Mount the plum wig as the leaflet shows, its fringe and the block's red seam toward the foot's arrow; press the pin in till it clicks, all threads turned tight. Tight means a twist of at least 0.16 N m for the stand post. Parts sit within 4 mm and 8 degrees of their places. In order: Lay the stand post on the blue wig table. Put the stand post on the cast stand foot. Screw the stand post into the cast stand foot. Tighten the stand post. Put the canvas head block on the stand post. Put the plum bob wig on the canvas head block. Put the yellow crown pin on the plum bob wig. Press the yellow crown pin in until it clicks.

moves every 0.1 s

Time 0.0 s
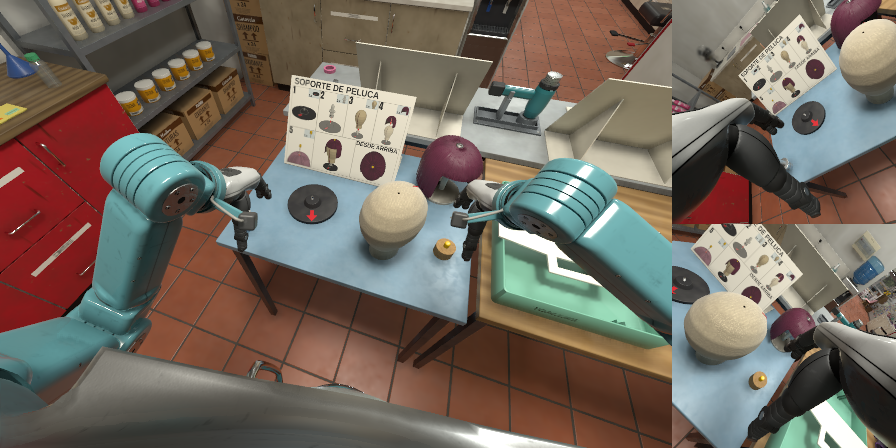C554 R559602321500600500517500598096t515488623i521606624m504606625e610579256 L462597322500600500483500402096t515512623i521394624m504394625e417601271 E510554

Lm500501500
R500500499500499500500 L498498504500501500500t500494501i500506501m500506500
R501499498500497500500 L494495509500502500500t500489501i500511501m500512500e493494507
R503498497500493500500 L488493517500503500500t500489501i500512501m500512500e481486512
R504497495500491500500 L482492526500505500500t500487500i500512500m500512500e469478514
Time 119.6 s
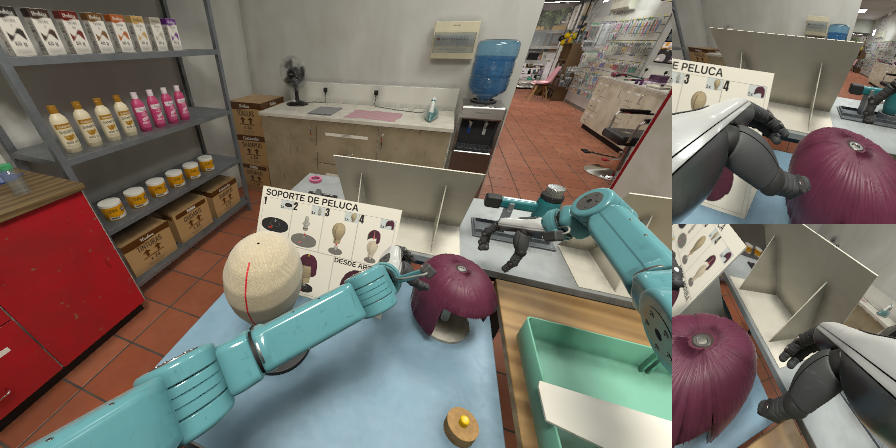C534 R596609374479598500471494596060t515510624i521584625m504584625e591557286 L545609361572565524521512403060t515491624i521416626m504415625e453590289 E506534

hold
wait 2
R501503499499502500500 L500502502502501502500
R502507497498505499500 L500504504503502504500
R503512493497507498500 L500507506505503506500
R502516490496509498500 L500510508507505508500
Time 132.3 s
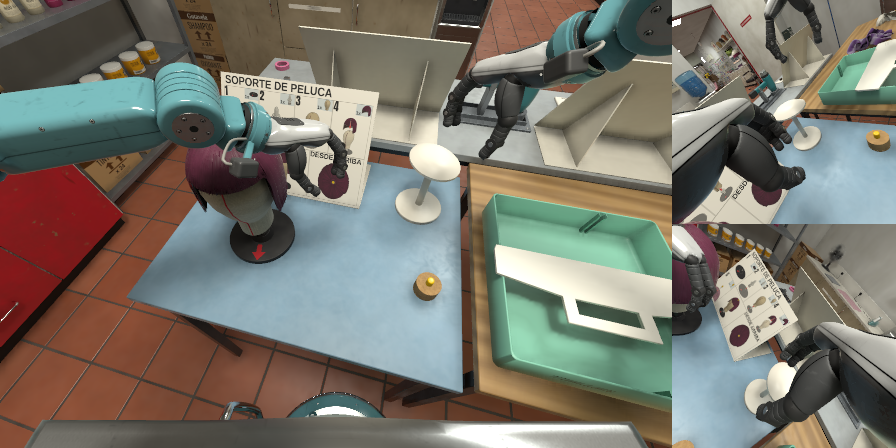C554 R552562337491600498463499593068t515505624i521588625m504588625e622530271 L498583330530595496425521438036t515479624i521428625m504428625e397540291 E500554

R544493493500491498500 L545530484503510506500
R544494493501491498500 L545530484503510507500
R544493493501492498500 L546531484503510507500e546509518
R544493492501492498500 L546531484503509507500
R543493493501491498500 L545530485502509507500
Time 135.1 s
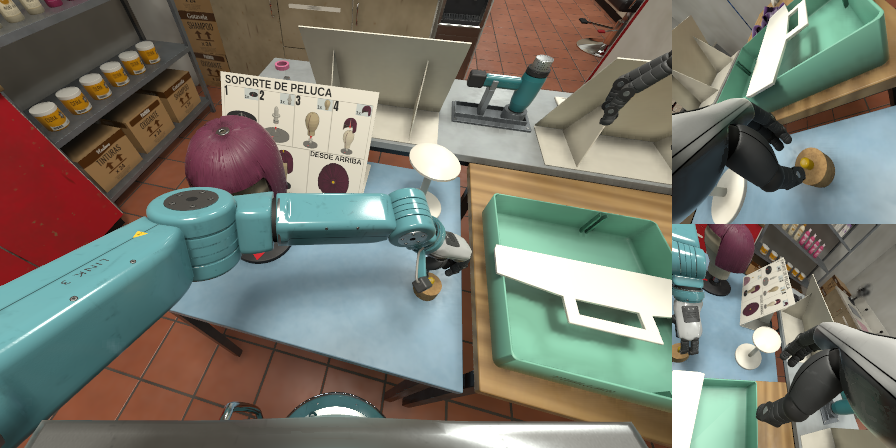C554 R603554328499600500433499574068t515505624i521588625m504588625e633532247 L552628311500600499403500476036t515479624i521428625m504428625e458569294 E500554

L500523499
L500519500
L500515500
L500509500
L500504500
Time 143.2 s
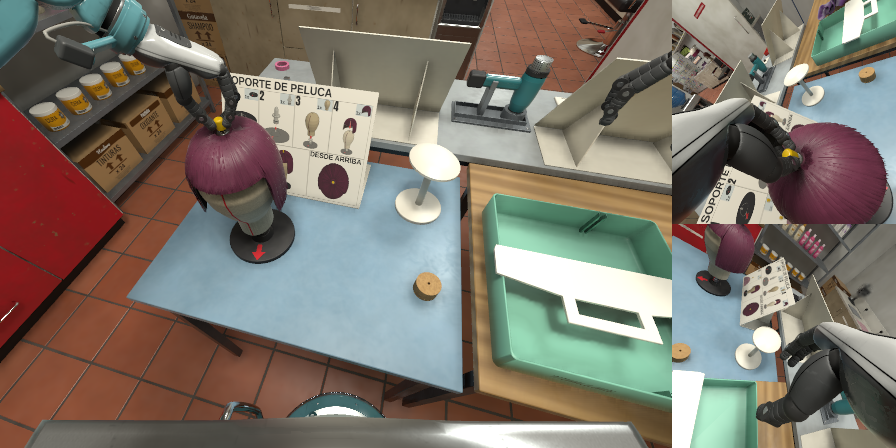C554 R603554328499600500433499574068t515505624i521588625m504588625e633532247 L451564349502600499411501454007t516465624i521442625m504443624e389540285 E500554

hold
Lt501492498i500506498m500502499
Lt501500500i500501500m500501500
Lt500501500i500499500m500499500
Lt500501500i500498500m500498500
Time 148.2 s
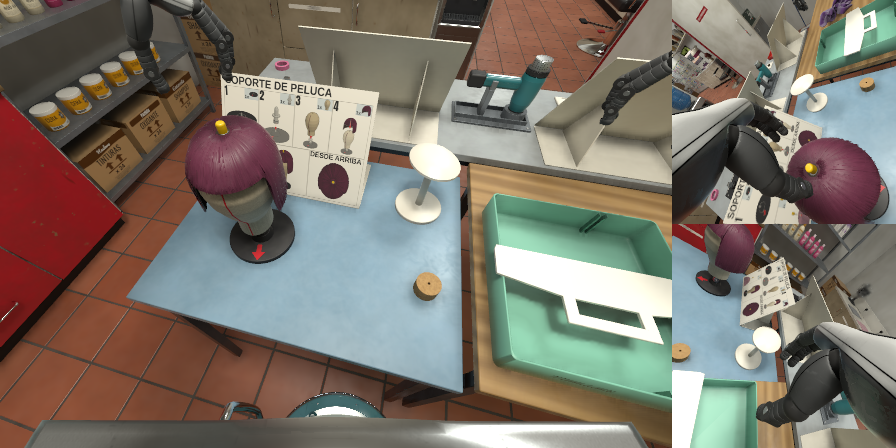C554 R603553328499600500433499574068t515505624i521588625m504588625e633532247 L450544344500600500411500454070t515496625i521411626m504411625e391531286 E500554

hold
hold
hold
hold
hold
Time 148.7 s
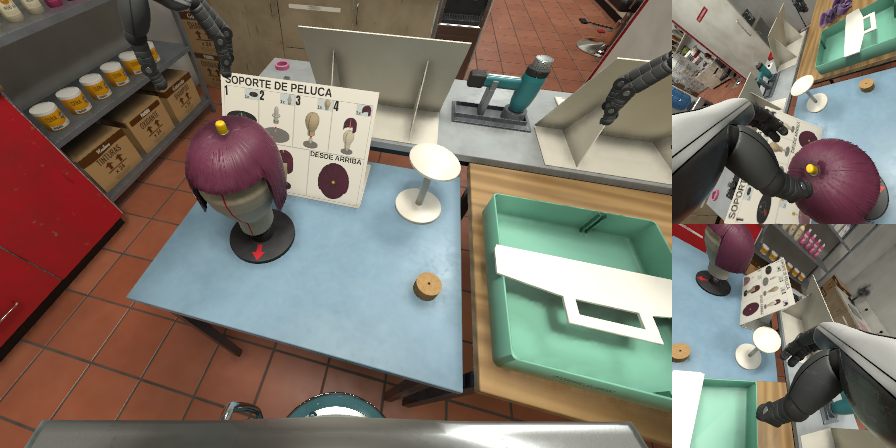C554 R603553328499600500433499574068t515505624i521588625m504588625e633532247 L450543344499600500411500454070t515496625i521411626m504411625e391530286 E500554

hold
hold
hold
hold
hold
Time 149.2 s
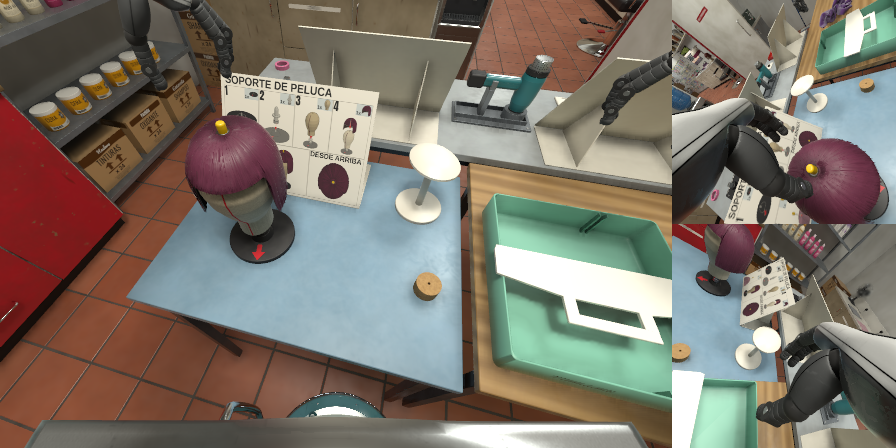C554 R603553328499600500433499574068t515505624i521588625m504588625e633532247 L450543344499600500411500454070t515496625i521411626m504411625e391530286 E500554

done
